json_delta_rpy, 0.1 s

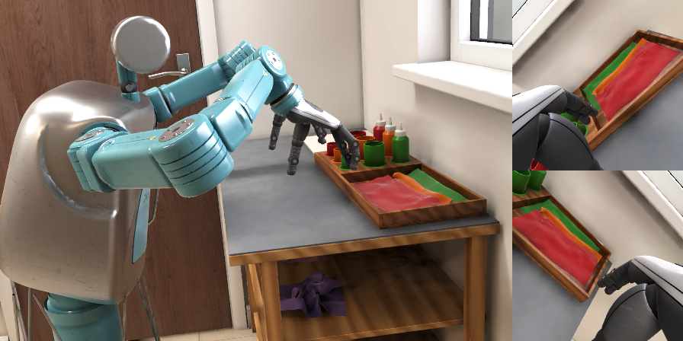R 568 -217 142, 0 0 -100, 100 7 0, 96, tips 15 -12 123, 21 106 124, 4 106 125. L 551 1 142, 0 0 -100, -100 -8 0, 96, tips 15 12 123, 21 -106 124, 4 -106 126. Base. Camera 395 -1242 442, 4 96 -28, 99 -7 -9

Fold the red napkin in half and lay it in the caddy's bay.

{"done": true}
